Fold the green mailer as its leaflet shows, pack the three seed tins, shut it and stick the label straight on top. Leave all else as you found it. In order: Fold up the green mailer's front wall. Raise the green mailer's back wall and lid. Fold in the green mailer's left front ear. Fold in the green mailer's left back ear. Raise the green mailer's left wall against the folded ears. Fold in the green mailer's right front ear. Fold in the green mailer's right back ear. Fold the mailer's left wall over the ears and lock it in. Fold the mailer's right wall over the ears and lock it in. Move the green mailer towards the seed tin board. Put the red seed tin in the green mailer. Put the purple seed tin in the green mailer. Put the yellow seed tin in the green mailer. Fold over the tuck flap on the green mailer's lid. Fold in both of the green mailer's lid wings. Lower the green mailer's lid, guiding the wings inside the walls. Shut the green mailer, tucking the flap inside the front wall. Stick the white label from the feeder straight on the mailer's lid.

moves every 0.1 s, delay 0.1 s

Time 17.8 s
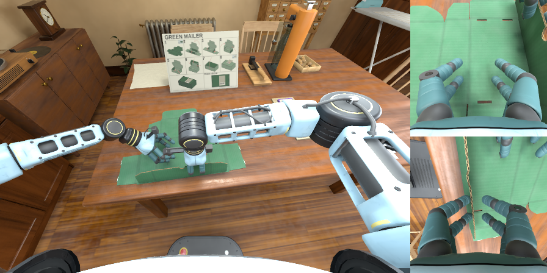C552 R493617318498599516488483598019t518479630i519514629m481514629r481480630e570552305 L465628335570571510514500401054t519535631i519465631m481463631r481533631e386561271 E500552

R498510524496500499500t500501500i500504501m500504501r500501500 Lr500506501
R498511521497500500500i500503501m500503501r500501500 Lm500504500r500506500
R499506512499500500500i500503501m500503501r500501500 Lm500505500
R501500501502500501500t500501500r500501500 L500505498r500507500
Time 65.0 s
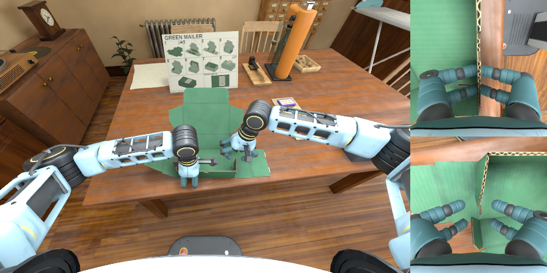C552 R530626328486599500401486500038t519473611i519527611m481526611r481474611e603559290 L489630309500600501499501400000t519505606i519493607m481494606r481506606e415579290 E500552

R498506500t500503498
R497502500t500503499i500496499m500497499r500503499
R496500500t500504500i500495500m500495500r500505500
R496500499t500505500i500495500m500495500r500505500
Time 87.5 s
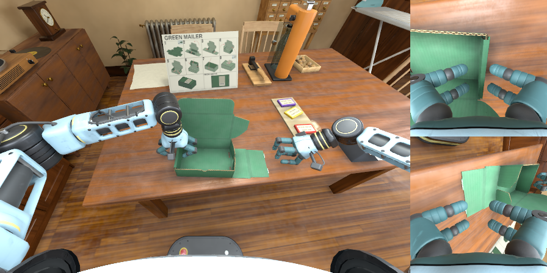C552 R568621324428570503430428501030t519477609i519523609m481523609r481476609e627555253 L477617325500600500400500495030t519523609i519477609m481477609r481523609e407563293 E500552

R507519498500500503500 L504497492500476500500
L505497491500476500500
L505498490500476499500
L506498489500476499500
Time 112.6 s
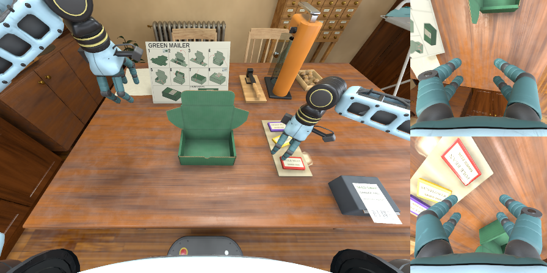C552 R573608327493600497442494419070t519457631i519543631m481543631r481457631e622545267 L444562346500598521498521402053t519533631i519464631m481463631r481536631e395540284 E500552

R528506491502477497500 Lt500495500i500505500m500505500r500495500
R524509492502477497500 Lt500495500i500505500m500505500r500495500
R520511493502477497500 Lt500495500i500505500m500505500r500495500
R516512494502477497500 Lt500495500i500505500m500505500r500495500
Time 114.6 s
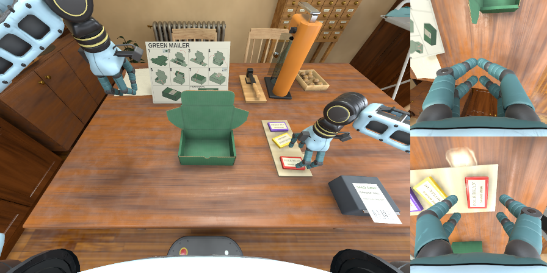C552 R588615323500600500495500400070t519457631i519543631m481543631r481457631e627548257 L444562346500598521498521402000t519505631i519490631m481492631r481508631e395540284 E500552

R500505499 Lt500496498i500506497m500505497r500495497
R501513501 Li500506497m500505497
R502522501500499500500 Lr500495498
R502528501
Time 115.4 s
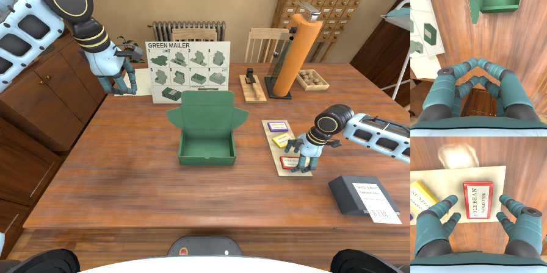C552 R589626324500600500496500400070t519457631i519543631m481543631r481457631e626550260 L444562346500598521498521402000t519504631i519492631m481494631r481507630e395540284 E500552

Li500505498
hold
Rt500512500i500488500m500489500r500511500 Lt500497499
hold
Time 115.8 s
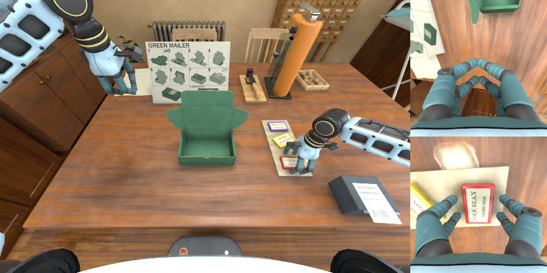C552 R589629324500600500496500400070t519457631i519543631m481543631r481457631e626551260 L444562346500598521498521402000t519504631i519492631m481494631r481507631e395540284 E500552

Rt500512500i500488500m500489500r500511500 Lt500498499
Rt500505500i500495500m500495499r500505499
Rt500505500i500492499m500492499r500508499
Rt500517496i500473493m500474493r500526493 Li500504498
Rt500528491i500457483m500458483r500541484
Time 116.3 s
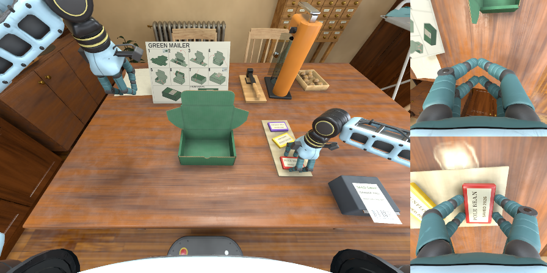C552 R589629324500600500496500400051t519468631i519534631m481534631r481467631e626551260 L444562346500598521498521402000t519505631i519492631m481494631r481507631e395540284 E500552

Rt500529489i500455480m500456480r500543481 Lm500504498r500496498
Rt500523491i500465484m500465484r500534484
Rt500517495i500472490m500472490r500527490 L500500500
Rt500511498i500481495m500481495r500518495
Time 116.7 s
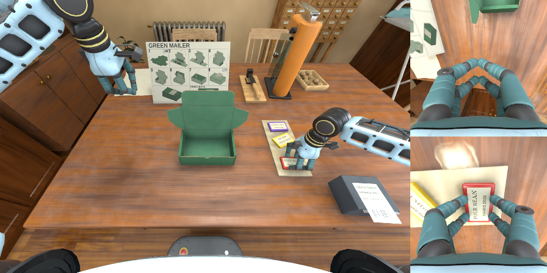C552 R589628324500600500496500400035t519475630i519526630m481526630r481475630e626551260 L444562346500598521498521402000t519504631i519492631m481494631r481507630e395540284 E500552

Rt500507499i500487497m500487497r500512497
Rt500504499i500491498m500491498r500508498 Lr500497499
Rt500502500i500494499m500494499r500505499
R500501499t500500501i500497500m500497500r500502500 Lm500503499
R499496498i500499500m500499500r500500501
R498494498t500498500i500501500m500501500r500499500
R498494498t500492501i500507501m500507501r500492501
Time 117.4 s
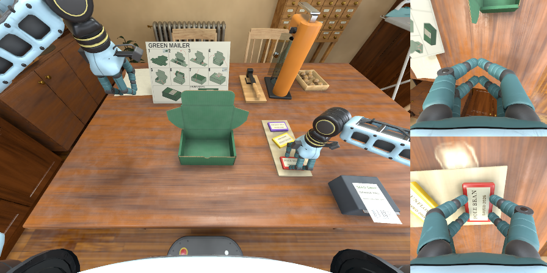C552 R589627324500600500496500400035t519474631i519526630m481526630r481474631e626551260 L444562346500598521498521402000t519504631i519492631m481494631r481507630e395540284 E500552

Rt500485501i500515501m500515501r500485501 Lt500498498
Rt500485500i500516500m500516500r500484500 Lm500504498
R500499499
Ri500506500 Lt500498499i500503498
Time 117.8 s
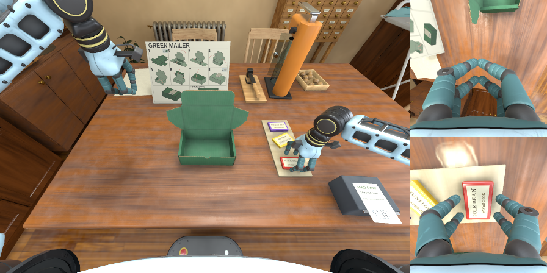C552 R588626323500600500496500400063t519460631i519539631m481539631r481461631e626550260 L444562346500598521498521402000t519505630i519492631m481494631r481507630e395540284 E500552

hold
Rm500501500r500499500
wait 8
Lm500503499
hold
hold
R500503499
R500506499
R500509499e499499505
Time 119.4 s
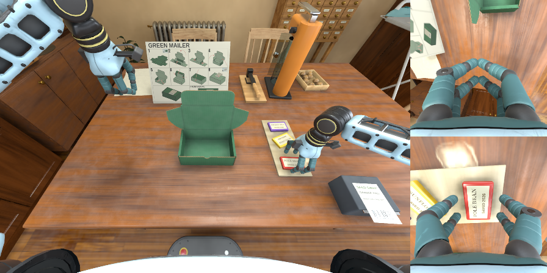C552 R588626323500600500496500400070t519457631i519543631m481543631r481457631e626550260 L444562346500598521498521402000t519505630i519492630m481494631r481507630e395540284 E500552

R499509500
R499506500
hold
hold
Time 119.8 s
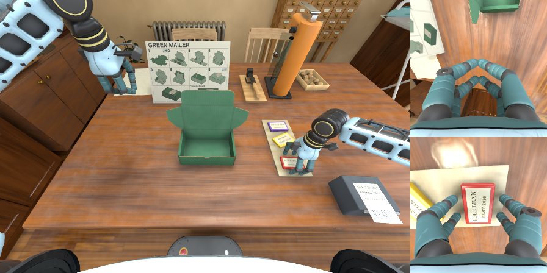C552 R588629323500600500496500400070t519457631i519543631m481543631r481457631e625550261 L444562346500598521498521402000t519505630i519492630m481494631r481507630e395540284 E500552

hold
Rt500513500i500489500m500487500r500512500
hold
Rt500511500i500489500m500488500r500512500
Rt500499500i500495500m500499500r500505500
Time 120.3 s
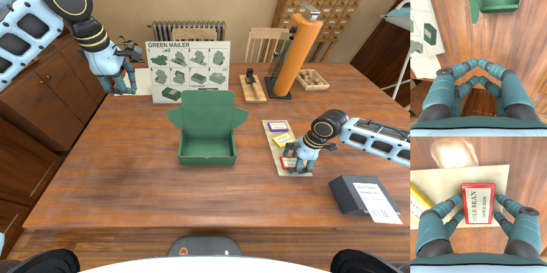C552 R588629323500600500496500400054t519466631i519536631m481535631r481464631e625550261 L444562346500598521498521402000t519505630i519492630m481494631r481507630e395540284 E500552

Rt500506499i500491498m500491499r500509499
Rt500519496i500472493m500472493r500527493 Lm500504498
Rt500530490i500458483m500457482r500542483
Rt500532488i500454479m500454478r500546478
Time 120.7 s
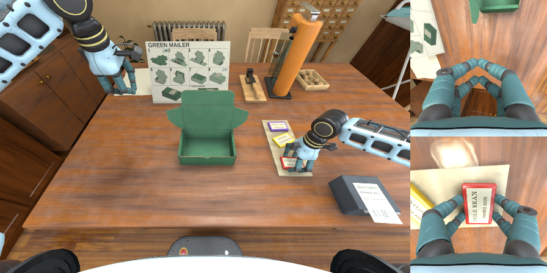C552 R588629323500600500496500400049t519468631i519534631m481533631r481468631e625550261 L444562346500598521498521402000t519505630i519492630m481494631r481507631e395540284 E500552

Rr500545479
Rt500529489m500454479r500543480
Rt500529490i500455480m500455480
Ri500456481m500456480r500542481
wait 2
R500492499500505500500
R499485499500510500500
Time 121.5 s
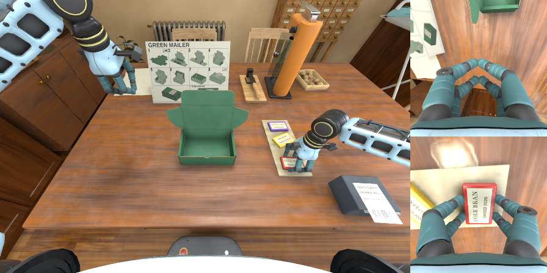C552 R588629323500600500496500400048t519469630i519534631m481533631r481469631e625550261 L444562346500598521498521402000t519505630i519492630m481494630r481507631e395540284 E500552

R496476500500516500500
R492471501500520500500
R483469502500523500500t500528490
R474470504500524500500 Lm500503499
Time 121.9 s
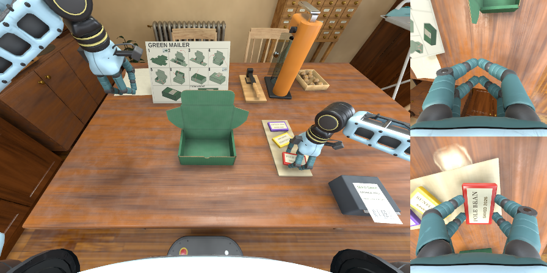C552 R587621324500600500477500403048t519469630i519534631m481533631r481469631e626549260 L444562346500598521498521402000t519505630i519492630m481494630r481507631e395540284 E500552

R466475506500524500500
R459480507500524500500
R456486508500524500500e483492533
R454490508500524500500 Li500504499
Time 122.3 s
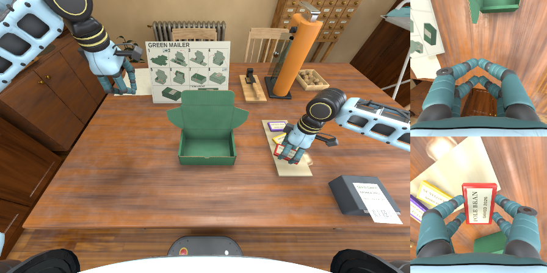C552 R575613326500600501450501413048t519469630i519534631m481533631r481469631e623547265 L444562346500598521498521402000t519505630i519492630m481494631r481507630e395540284 E500552

R454493508500524500500
R454493508500524501500
R454494508500524501500
R454494508500524501500
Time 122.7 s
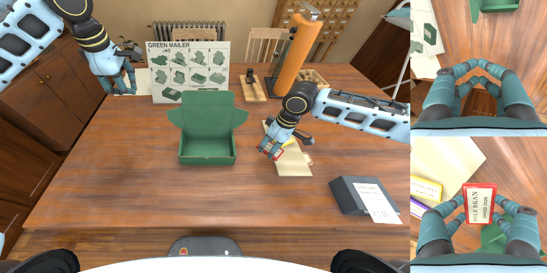C552 R559611329501600500428501431048t519469630i519534631m481533631r481469631e617545277 L444562346500598521498521402000t519505630i519492631m481494631r481507630e395540284 E500552

R453494508500524500500
R453494508500524500500e470495529
R454494508500524501500e467494528
R454494508501524501500
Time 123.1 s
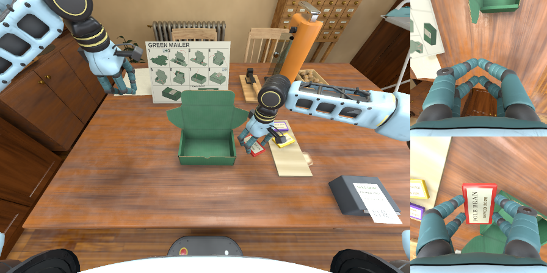C552 R543609332501600500411501454048t519469630i519534631m481533631r481469631e607544288 L444562345500598521498521402000t519505630i519492631m481494631r481507630e395540284 E500552

R454493508501524501500
R454493508501524500500
R454494508500524501500
R454494508500522501500
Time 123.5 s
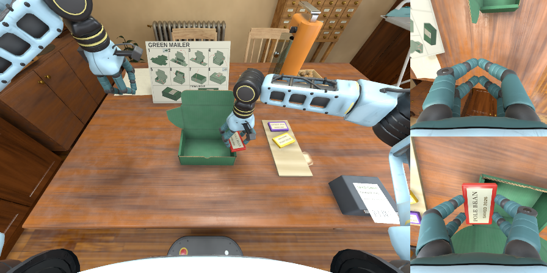C552 R528607335501600500402501482048t519469630i519534631m481533631r481469631e595542296 L444562345500598521498521402000t519505630i519492631m481494631r481507630e395540284 E500552

R455496508501517501500 Lm500504498
R457498508501511500500e459500514
R461501507e462501511
R466505506e466502508
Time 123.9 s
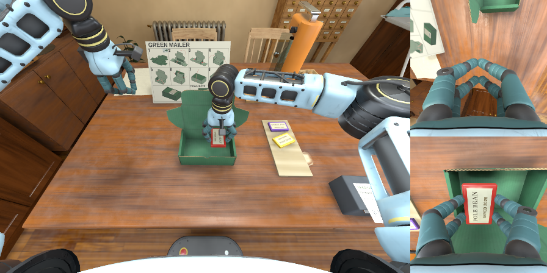C552 R512606338501600500400501501048t519469630i519534631m481533631r481469631e581543302 L444562345500598521498521402000t519505630i519492631m481494630r481507631e395540284 E500552

R476510503
R486513502
R495510500
Li500503498
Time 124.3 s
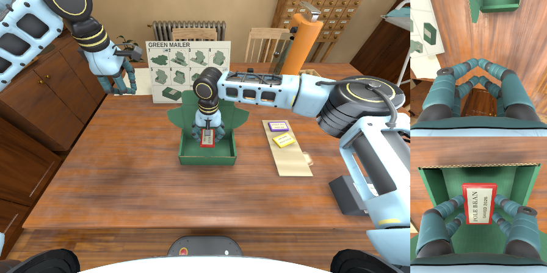C552 R504609339501600500400501502048t519469630i519534631m481533631r481469631e571544304 L444562345500598521498521402000t519505630i519492631m481494630r481507631e396540284 E500552

R501502499 Lt500498499
R501500499
Li500503499
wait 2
R502499499
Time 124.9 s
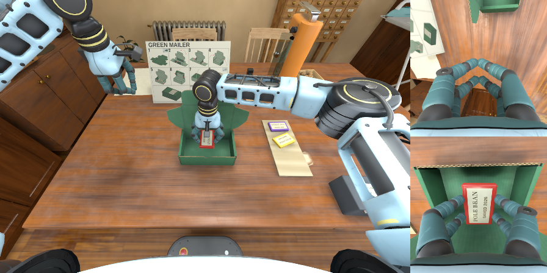C552 R504610340500600500400500502048t519469630i519534631m481533631r481469631e571545304 L444562345500598521498521402000t519505630i519491630m481494630r481507631e395540284 E500552

Lm500503499
hold
hold
R501513499500499500500
R501527499500498500500
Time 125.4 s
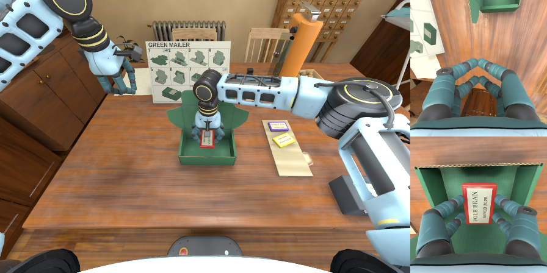C552 R504610340500600500400500502048t519469630i519534631m481533631r481469631e571544304 L444562345500598521498521402000t519505630i519491630m481494631r481507631e395540284 E500552

R501540499500497500500
R500544500500497501500
R500541499e494519500
R501534499t500521494i500465488m500465487r500533488
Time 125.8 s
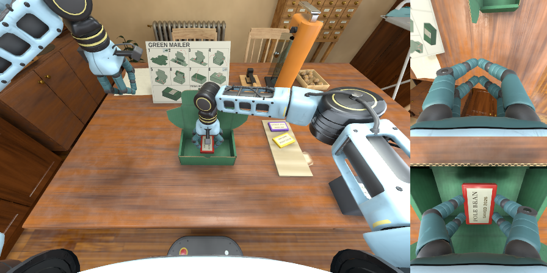C552 R504622340500600500400500499048t519469630i519534631m481533631r481469631e570550304 L444562345500598521498521402000t519505630i519491630m481494631r481507630e395540284 E500552

R501521498t500507499i500488498m500487498r500512498
R501510499t500499500i500501500m500501500r500499500 Li500504499
Rt500497500i500503500m500503500r500497500
Rt500496500i500505500m500505500r500495500
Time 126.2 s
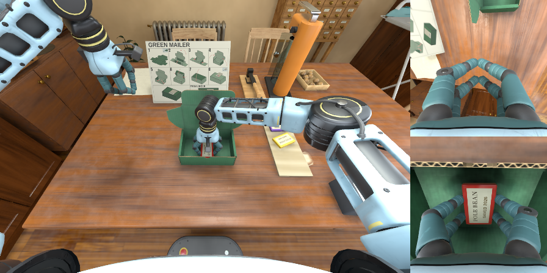C552 R504631340500600500400500498051t519468630i519535631m481534631r481467631e569554304 L444562345500598521498521402000t519505630i519492630m481494631r481507630e395540284 E500552

Rt500488500i500511500m500511500r500489500
Ri500509500m500509500
Rt500493501i500505500m500505500r500493500
Rr500498500
